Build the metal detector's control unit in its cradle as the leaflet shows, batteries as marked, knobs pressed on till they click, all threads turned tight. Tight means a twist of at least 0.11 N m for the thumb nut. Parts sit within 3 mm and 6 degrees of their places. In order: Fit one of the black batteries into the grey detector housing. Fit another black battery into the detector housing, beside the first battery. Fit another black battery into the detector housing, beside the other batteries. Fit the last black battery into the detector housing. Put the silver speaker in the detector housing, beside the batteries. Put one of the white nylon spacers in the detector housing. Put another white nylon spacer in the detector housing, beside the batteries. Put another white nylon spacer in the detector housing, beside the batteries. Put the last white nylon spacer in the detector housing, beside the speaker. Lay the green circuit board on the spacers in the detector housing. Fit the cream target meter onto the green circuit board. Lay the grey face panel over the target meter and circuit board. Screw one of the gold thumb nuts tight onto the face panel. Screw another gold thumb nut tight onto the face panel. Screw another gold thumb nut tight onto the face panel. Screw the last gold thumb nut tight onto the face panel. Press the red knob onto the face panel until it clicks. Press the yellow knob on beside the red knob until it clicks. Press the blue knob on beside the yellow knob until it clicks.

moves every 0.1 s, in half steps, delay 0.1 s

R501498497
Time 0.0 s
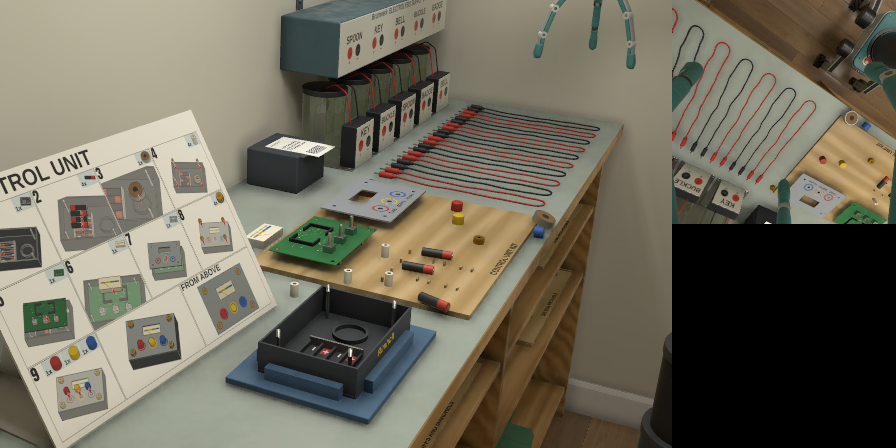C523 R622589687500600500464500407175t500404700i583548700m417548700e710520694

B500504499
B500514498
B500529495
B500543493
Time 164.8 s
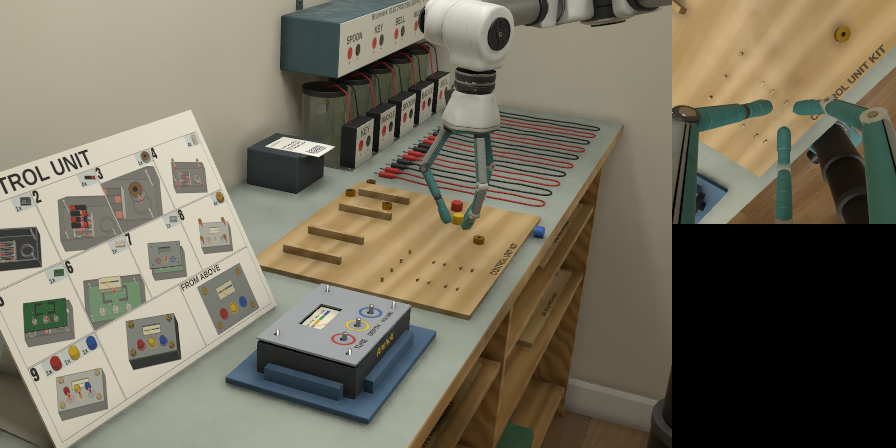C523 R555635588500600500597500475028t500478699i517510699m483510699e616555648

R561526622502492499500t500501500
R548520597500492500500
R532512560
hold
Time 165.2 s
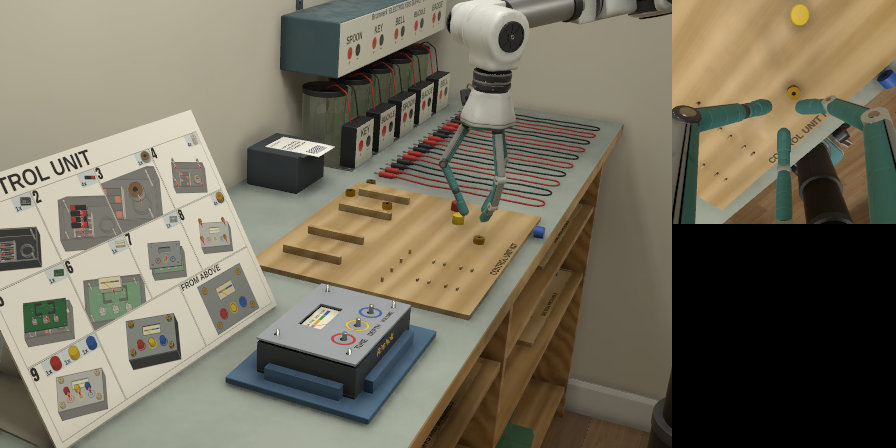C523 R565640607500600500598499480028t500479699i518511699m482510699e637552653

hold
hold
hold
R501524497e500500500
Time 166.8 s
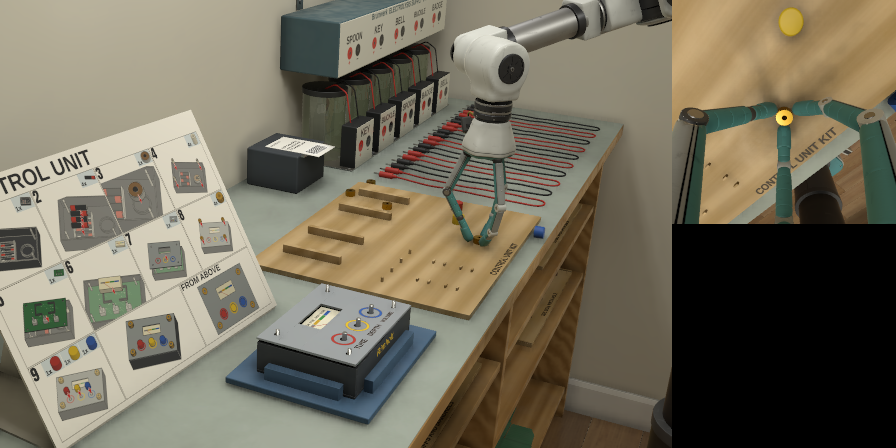C523 R566652610500600500598500481018t500486699i514508699m486508699e639555653

Rt500505500i497498500m504498500
Rt500502499i498499499m502499499
Rt500505498i492495497m507496497
Rt500509496i487492495m512493495
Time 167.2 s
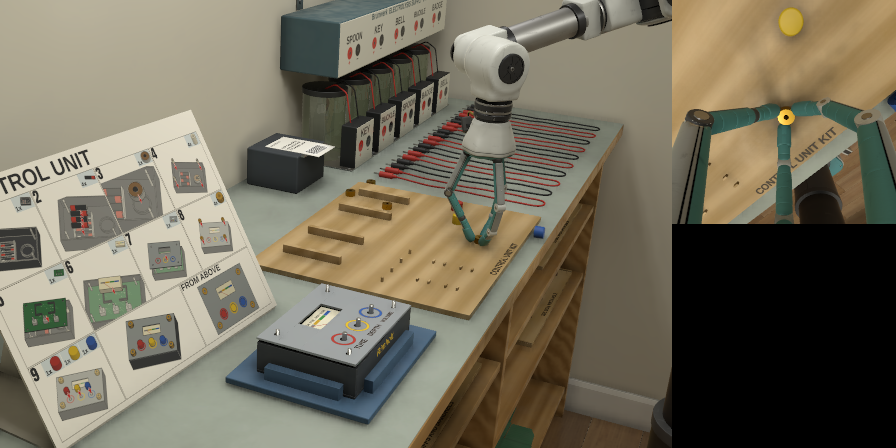C523 R566652610500600500598500481014t500489700i513508699m488507699e639555653

Rt500510496i486492495m513493495
hold
hold
R496474493500496500500t500508497i486491494
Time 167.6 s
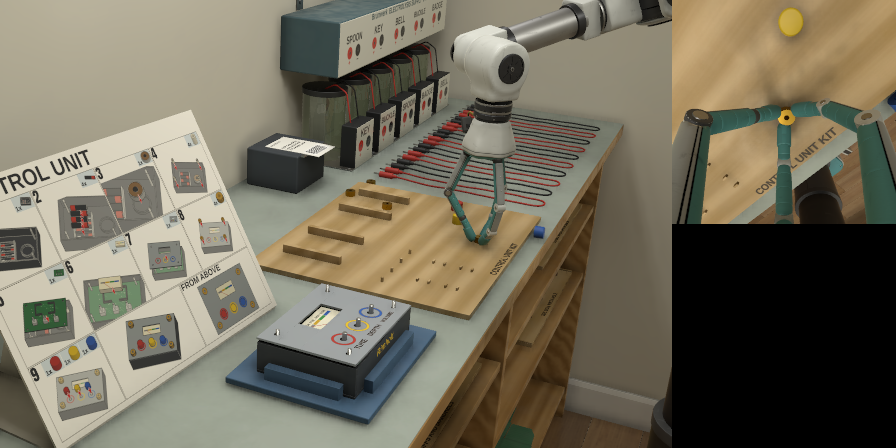C523 R566652610500600500598500481012t500490698i512508699m489506699e639555653

R488450481500486500500
R464436451500454500500
R440440416502420499500
R420452388502392499500
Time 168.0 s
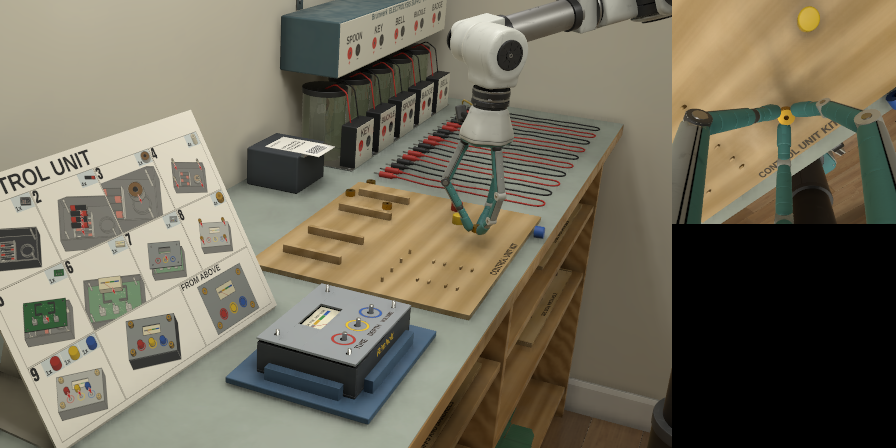C523 R563645606500600500600500494012t500490698i512507699m489506699e637553653

R409460376502380499500e359504463
R407468372500374500500e355502452
R409470371500374500500e358496444
R407474372500374500500e362494435
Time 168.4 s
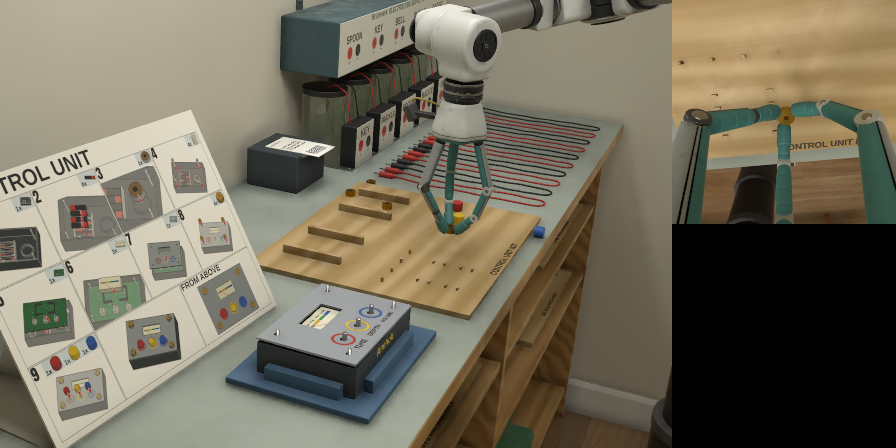C523 R549639587500600500582500557012t500490698i512507699m489506699e615554648

R407476372500374500500
R406480370498374501500
R406482370498372501500
R409486371498372501500i486492494m513495495
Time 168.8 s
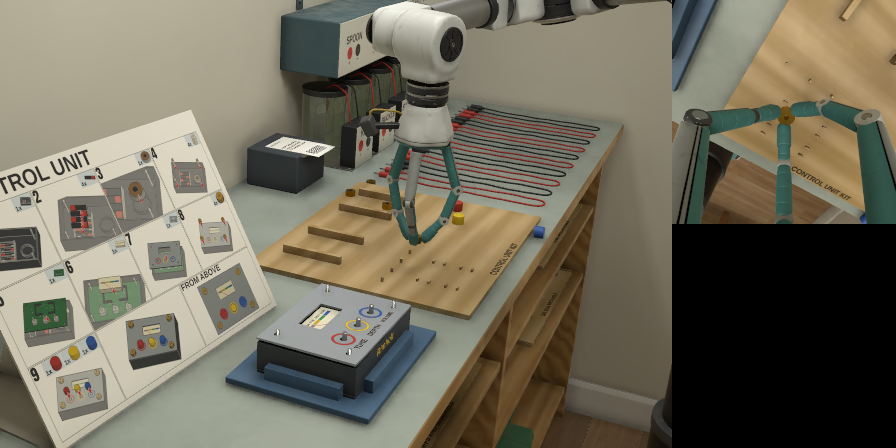C523 R531636564501600500518500598012t500490698i512507699m489506699e587553632

R407486372500372500500
R407490372500374500500
R407492372499374503500
R409494371499374503500
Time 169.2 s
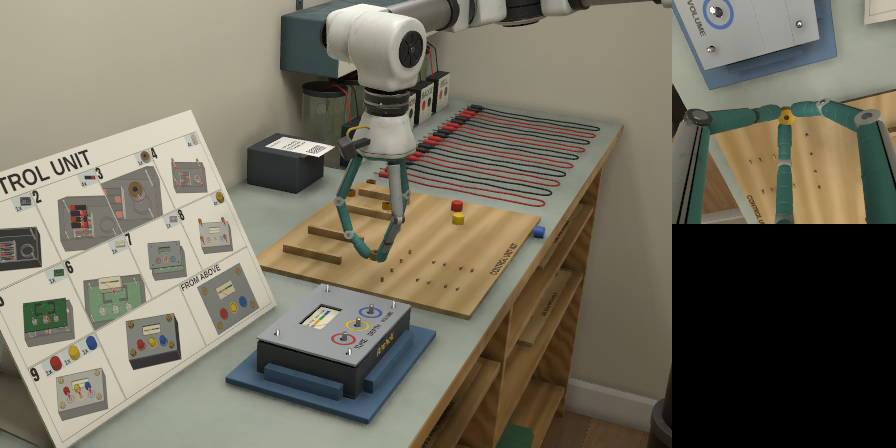C523 R518634546501600501457500590012t500490698i512507699m490507699e573552618

R409496371499372503500
R407498372498372501500
R407502372498372501500
R407504372498374501500
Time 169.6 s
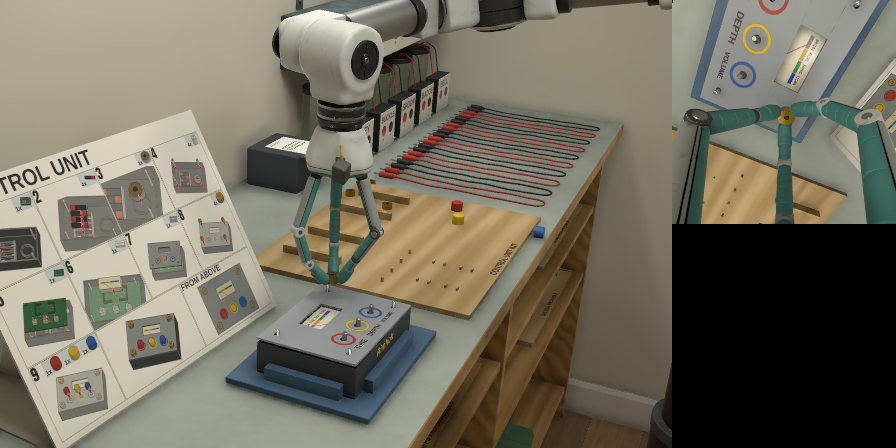C523 R503634526501600500409501541012t500490698i513507699m490507699e560550596

R411506377499378503500
R425506394499396503500
R444504419499418503500t500508498i485493495
R467502452499450503500
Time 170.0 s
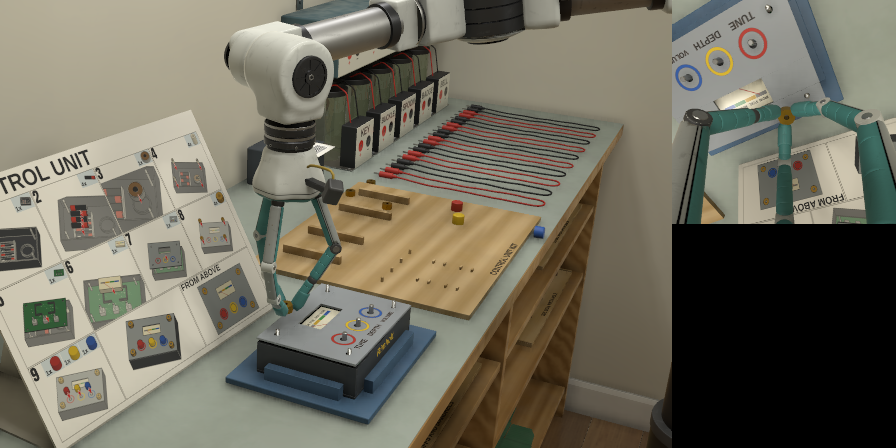C523 R489635507501600500402501478012t500490698i512507699m490507699e553550570

hold
R496498493501490502500
hold
hold
